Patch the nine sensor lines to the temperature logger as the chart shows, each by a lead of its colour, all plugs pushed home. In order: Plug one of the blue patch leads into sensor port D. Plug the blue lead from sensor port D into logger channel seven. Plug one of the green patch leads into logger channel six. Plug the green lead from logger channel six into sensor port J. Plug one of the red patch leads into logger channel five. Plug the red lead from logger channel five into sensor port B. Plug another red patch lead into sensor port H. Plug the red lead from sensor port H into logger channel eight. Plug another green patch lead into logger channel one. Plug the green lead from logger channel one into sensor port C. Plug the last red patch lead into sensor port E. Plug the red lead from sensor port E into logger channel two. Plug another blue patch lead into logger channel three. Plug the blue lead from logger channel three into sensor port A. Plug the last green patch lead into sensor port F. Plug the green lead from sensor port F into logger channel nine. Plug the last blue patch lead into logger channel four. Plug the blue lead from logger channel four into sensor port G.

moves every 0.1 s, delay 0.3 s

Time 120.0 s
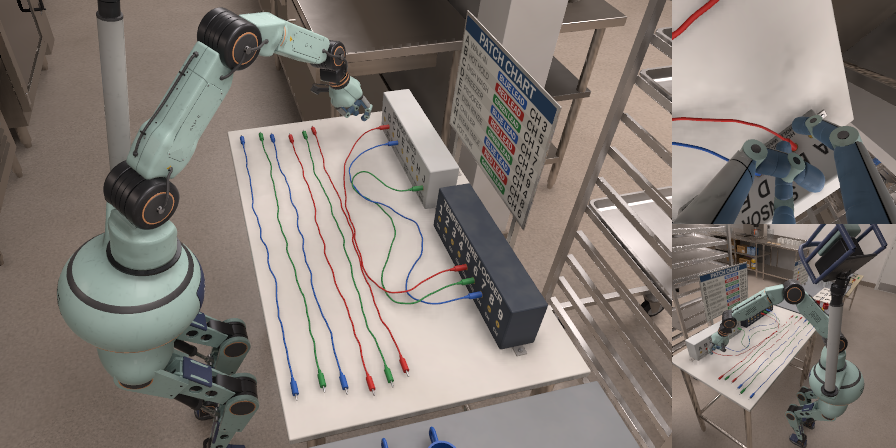C543 R516741616531591529566458562028t500528602i517509647m483509646e447642538

R483501503500481500500
R482502503500481500500
R482503503500481501500
R483502503500481501500
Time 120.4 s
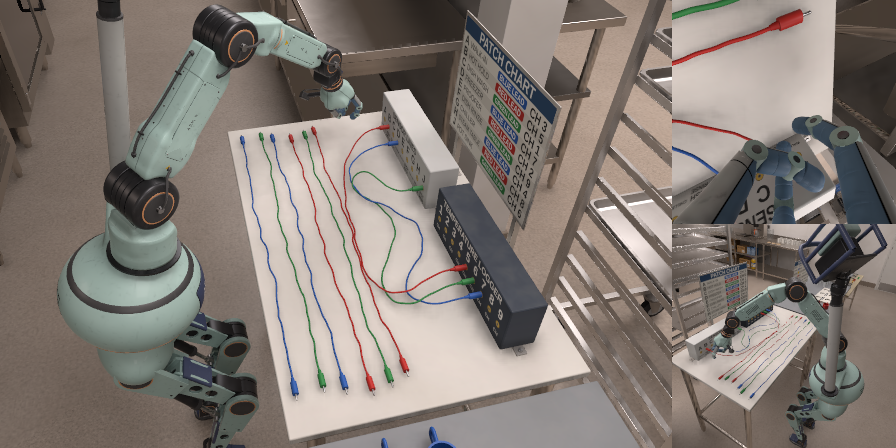C543 R508741617522591536546458578028t500528602i517509647m483509646e446641536

R483501503500481500500
R482501503500481500500
R483502503500482500500
R483503503500481500500
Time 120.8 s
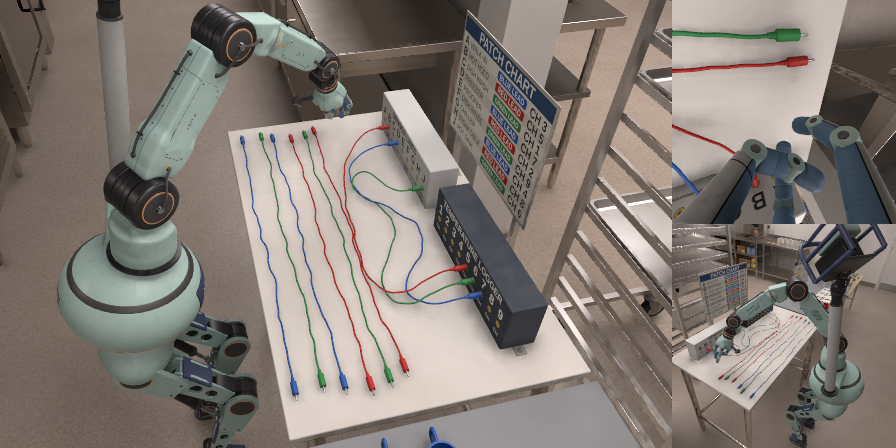C543 R500742619510591541521458588028t500528602i517509647m483509646e446640536

R483505504500481501500
R487514506500484501500
R490523508500486500500
R495523508500491500500
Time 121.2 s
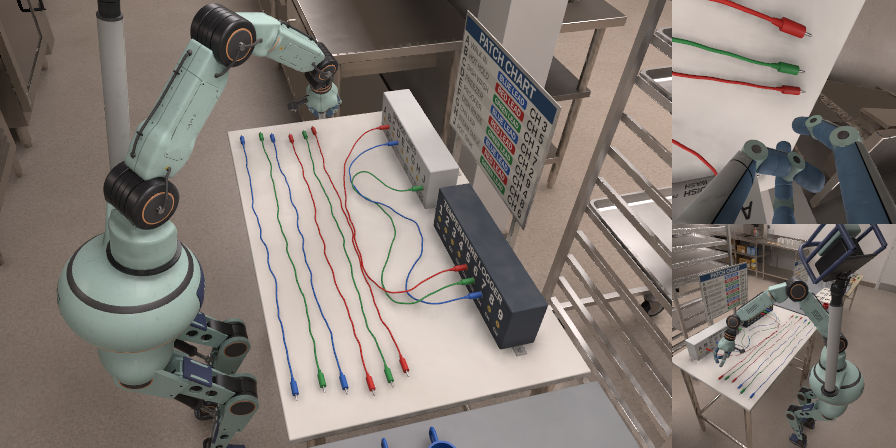C543 R492743620499591542496458590028t500528602i517509647m483509646e446641537

R498519506500495500500
R499510502
hold
R500500500500500500500
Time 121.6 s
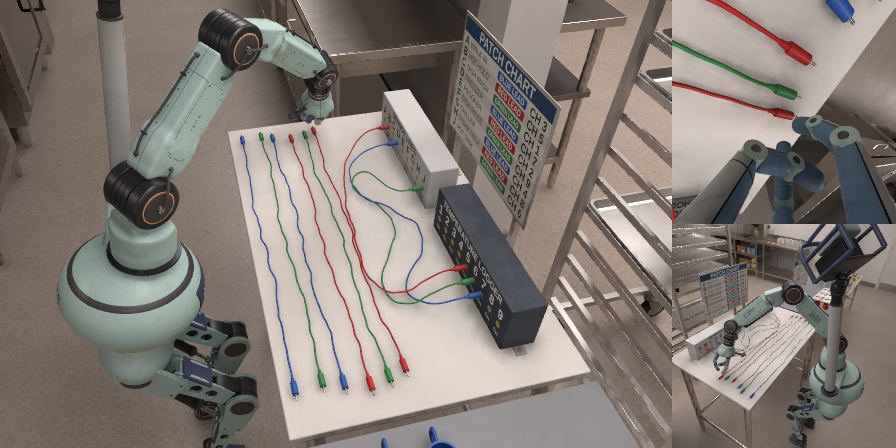C543 R488752624491591541480458588028t500528602i517509647m483509646e450646542

hold
R500501500
R500503500
R500505500
R500505500
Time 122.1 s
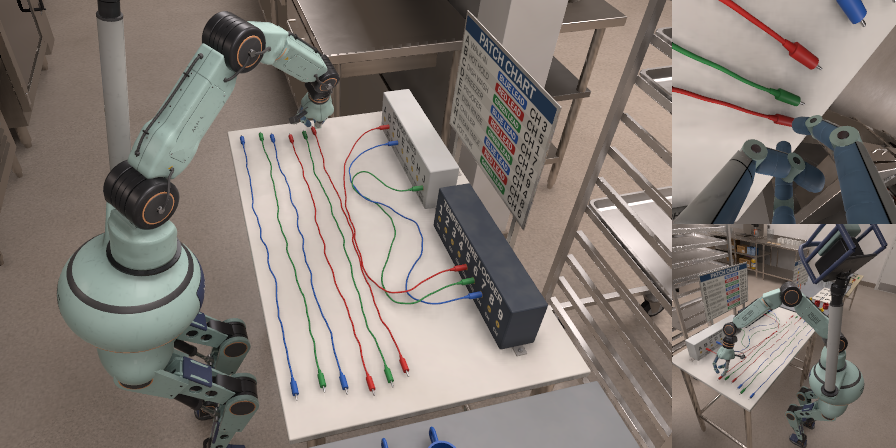C543 R488753624490591541479458588028t500528602i517509647m483509646e450647542

R500505499500499500500
R501505499
R501506500
R500506500
